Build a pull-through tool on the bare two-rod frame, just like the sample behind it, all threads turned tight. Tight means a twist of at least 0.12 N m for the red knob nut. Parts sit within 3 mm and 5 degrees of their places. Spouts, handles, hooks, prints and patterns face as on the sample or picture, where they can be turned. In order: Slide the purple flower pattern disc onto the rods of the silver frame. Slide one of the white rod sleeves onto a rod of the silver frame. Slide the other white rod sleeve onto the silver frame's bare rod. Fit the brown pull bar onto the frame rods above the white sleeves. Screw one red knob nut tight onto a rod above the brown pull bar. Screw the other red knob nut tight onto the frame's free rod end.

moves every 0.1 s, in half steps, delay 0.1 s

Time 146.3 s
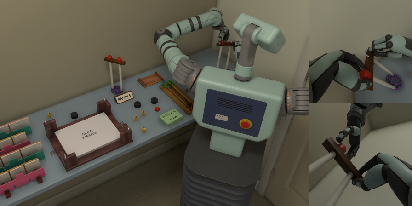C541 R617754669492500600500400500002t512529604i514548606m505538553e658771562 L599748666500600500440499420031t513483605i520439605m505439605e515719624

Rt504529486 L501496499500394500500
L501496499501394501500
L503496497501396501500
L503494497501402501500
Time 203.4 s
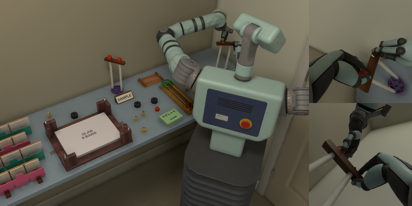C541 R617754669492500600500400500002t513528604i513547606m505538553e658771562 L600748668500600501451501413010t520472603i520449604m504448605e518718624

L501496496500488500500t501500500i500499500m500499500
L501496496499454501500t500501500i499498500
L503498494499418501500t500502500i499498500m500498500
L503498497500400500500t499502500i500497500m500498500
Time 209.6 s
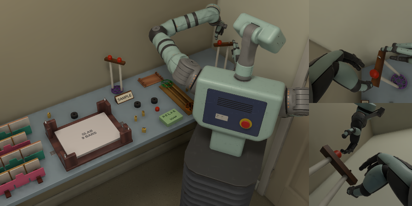C541 R613753661492499600493400498033t512508605i512571606m506537562e661776557 L590738664501600504448504415037t513486604i520436605m506435605e508712620

R454462464492484500500 L403490469498516530500
R438460465493482504500 L403492469495518530500
R431470467497484508500 L407496468493522530500
R445502484504492510500 L410500465490524527500
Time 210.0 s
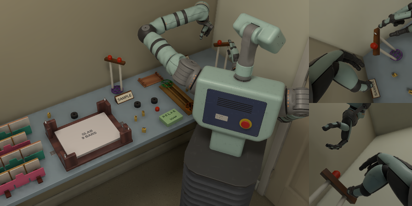C541 R603747653482504598494400503033t512508605i512571605m506537562e661779553 L568736658481598504439491421037t513486604i520436605m506435605e495707612

R465534504508498509500 L413500465487524524500
R477538514 L416504465486526522500
R487526515500498503500 L420506464486528520500
R494510508 L426508461486528517500
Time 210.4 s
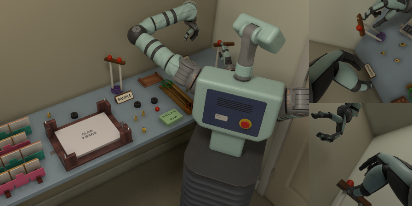C541 R594752652478500598499400500033t512508605i512571605m506537562e654778555 L548736651464593502428474436037t513486604i520436605m506435605e484702601

L428510458483528514500
L431512455481528512500
L434514455481530510500
L438518454482530507500
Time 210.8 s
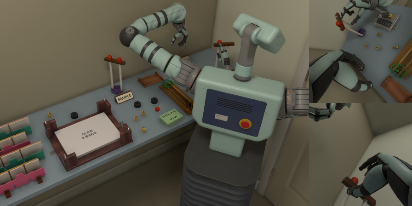C541 R593754654477500597500400500033t512508605i512571605m506537562e653777556 L532739643455589500420459456037t513486604i520436605m506435605e477696588

L443520453482530504500
L448522450480530503500
L451524447482530501500
L455526446483530497500
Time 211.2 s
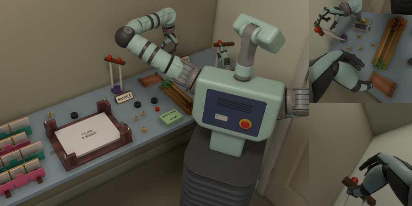C541 R593754654477500597500400501033t512508605i512571605m506537562e653777556 L519744633452588499414452482037t513486604i520436605m506435605e474689575

L460528441483530494500
L465532439483530491500
L470534437485530490500
L477538436486528486500
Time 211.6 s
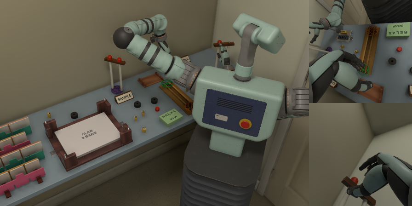C541 R593754654477500597500400501033t512508605i512571605m506537562e653777556 L510751621455590499411456508037t513486604i520436605m506435605e473684565

L483542433486528483500
L488546431489526480500
L494548431490522476500
L502552434495518472500
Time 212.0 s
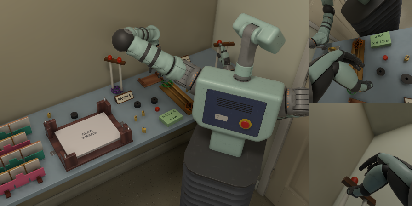C541 R593754654477501597500400501033t512508605i512571605m506537562e653777556 L506761606467594499410469530037t513486604i520436605m506435605e473682557

L508554434499516470500
L514556434500514469500
L515560438502510470500
L512568455502506479500
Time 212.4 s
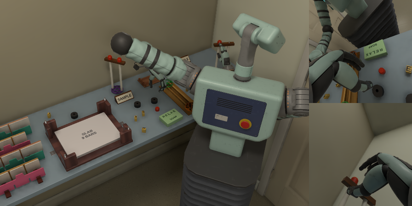C541 R593754654477501597500400501033t512508605i512571605m506537562e653777556 L508774592489599499410490542037t513486604i520436605m506435605e472683552

L507570473500504489500
L503558489500504494500
L501540496
L503518497
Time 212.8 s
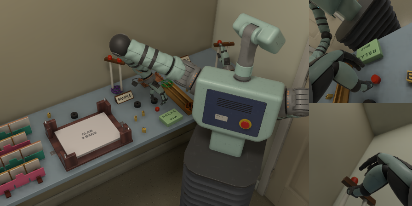C541 R593754654477501597500400501033t512508605i512571605m506537562e653777556 L510789586501600500411501545037t513486604i520436605m506435605e470689559

hold
L500498497
hold
R501498501t500503500i500498500 L501500499
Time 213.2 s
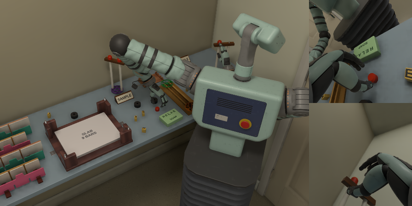C541 R593754654477500597500400501033t512508605i512571605m506537562e653777556 L510792586501600500411501545037t513486604i520436605m506435605e470690561

R498498513t500505500i500495500 L501512499
R494496525e493474530 L499528499
R491496534t500505500i500495500e491462539 L499532499
R492498535t500504500i500495500e484460538 L501528499
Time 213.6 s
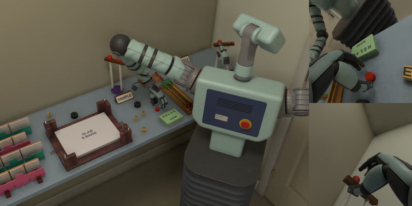C541 R592754657477500597500400500027t512512605i513567606m506537562e652774559 L510796586501600500411501545037t513486604i520436605m506435605e470692565

R495496530t500504500i500494500e481464529 L503516497
R497496523t500504500i500494500e483472522
R497496508t500504500i500494500
R500496500t500504500i500494500
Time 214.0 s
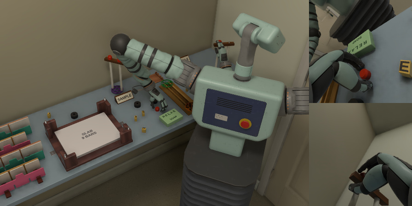C541 R591754664477500597500400500020t513516605i513561606m506537562e648767566 L510800586501600500411501545038t513486604i520436605m506435605e470694569

Rt500505500i500494500
Rt500505500i500494500
Rt500505500i501494500
Rt500505500i501494500
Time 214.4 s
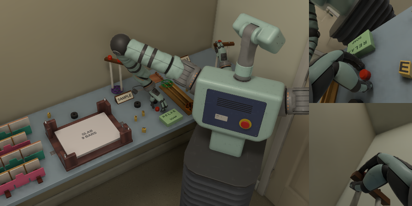C541 R591754665477500597500400501011t513521605i513554606m506537562e648766566 L510800586501600500411500545038t512486604i520436605m506435605e470694568

Rt500505500i501494500
Rt500505500i500499500
Rt500505500i500499499
Rt500502499i501494498
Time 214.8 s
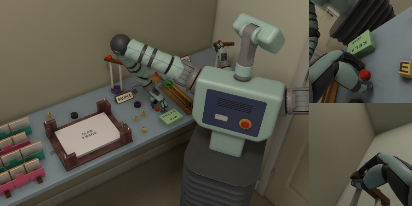C541 R591754665477500597500400501004t513527605i513550607m506537562e648767566 L510800586501600500411501545038t512486604i520436605m506435605e470694569

Rt501513496i503482494m500500499
Rt502524489i505471486m500500497
Rt504531484i507465480 Lt500495500i500504500m500505500
Rm500500497
Rm500500497 Li500504500
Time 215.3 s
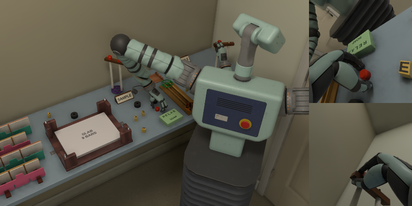C541 R591754665478500597500400500001t513529604i514548606m506537559e648766567 L510800586501600500411501545034t512485604i520438605m506437605e470694569

Lt500495500i500504500m500505500
Rm500500497 Li500504500
Lt500495500i500504500m500505500
Lt500495500i500504500m500505500
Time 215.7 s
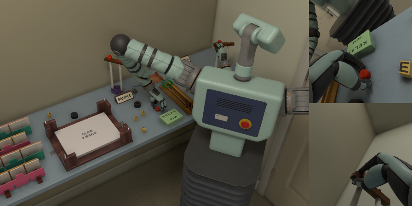C541 R591754665477500597500400500001t513529604i513548606m506537556e648766567 L510800586501600500411500545025t512481605i520443605m506443605e470694568

Rm500500498 Lt500495500i500504500m500505500
Lt500494500i500504500m500505500
Lt500499499i500504500m500505500
Rm500501498 Lt500497499i500499500m500501500
Lt501491498i500501500m500502499
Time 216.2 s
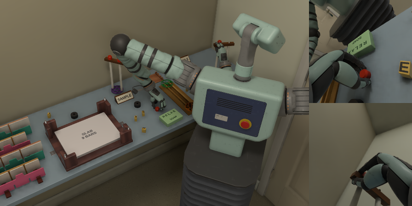C541 R591754665477500597500400500001t513529604i513548606m506537554e648766567 L510800586500600500411500545019t512479605i520447605m506448606e470694568

Lt501485497i499503499m499504498
Lt501484496i499506498m499506497
hold
Li499507498m500508497
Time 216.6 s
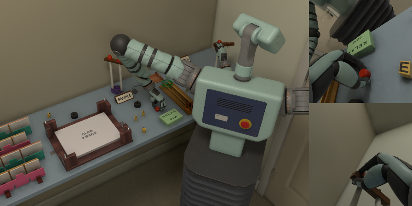C541 R591754665477500597500400500001t513529604i513548606m506538552e648766567 L510800586501600500411501545016t513476605i520447605m505448605e470694568

Lt501486496
hold
hold
L500476497
L500454497
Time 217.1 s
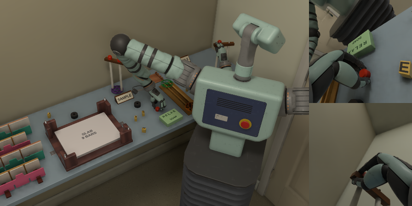C541 R591754665477500597500400500001t513529604i513548606m506538552e648766567 L510800586501600500411501545016t513476605i520447605m505448605e470694568

L501442499
L501438501500498500500e501480449
L498442507500494503500
L498450516500492506500
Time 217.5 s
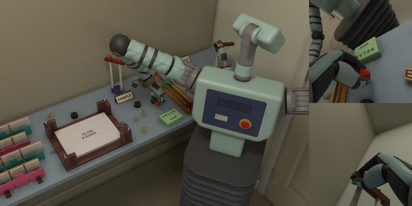C541 R591754665477500597500400500001t513529604i513548606m506538552e648766567 L509789586500600500411500545016t513476605i520447605m505448605e470689558

L495458532501486510500
L494464548504478516500
L494468556504472518500
L498470561504472518500
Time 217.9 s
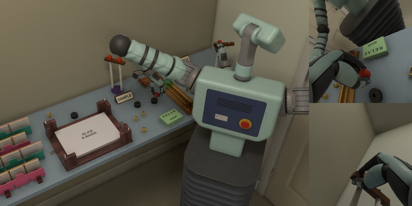C541 R591754665478500597500400500002t513529604i513548606m506538552e648766567 L508780593492600501407492535016t513476605i520447605m505448605e471686554

L505472565504470518500
L512472569505470517500
L522470574504470516500
L529470575504468516500
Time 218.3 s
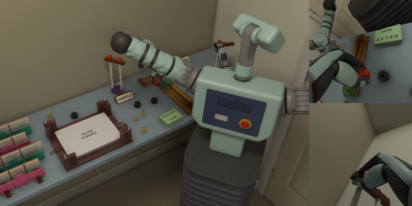C541 R591754665478500597500400500001t513529604i513548606m506538552e648766566 L508774608478598500403478513016t513476605i520447605m505448605e472685559

L534470575505468514500
L537470578507468513500
L543470578506468511500
L548472578506468511500t500486496
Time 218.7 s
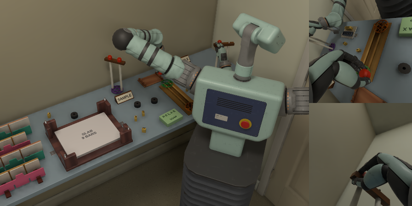C541 R591754665478500597500400500001t513529604i513548606m506538552e648766566 L515768625468595496406468489016t513476605i520447605m505448605e472688570

L553472577507466510500
L556470574508466509500
L560470573510466507500
L563470573510466507500
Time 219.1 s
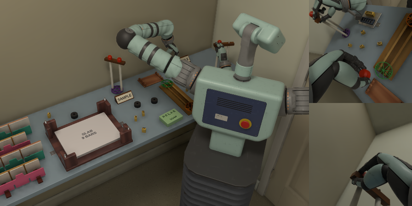C541 R591754665478500597500400500001t513529604i513548606m506538552e648766566 L526762642463592491415462465016t512476605i520447605m505448605e475697586

L566470570510468507500
L568470567510468504500e557526576
L570472563510466504500e560516567
L571472559511466503500e567510563
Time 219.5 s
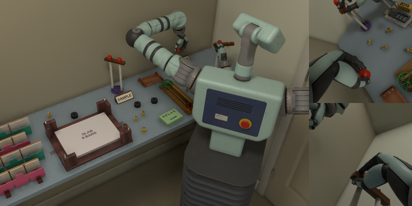C541 R591754665478500597500400500001t513529604i513548606m506538552e648766566 L540756658462591487428461442016t512476605i520447605m505448605e485705603

L573472555513468502500
L573474552511468500500
L574474548513466499500
L576474543513468499500
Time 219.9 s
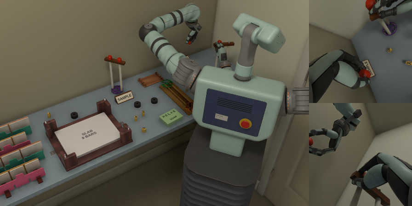C541 R591754665478500597500400500001t513529604i513548606m506538552e648766566 L555750671465592484446466423016t512476605i520447605m505448605e500706615

L576474538513468496500
L575476531513468496500
L573476524513468496500
L573476518514468495500
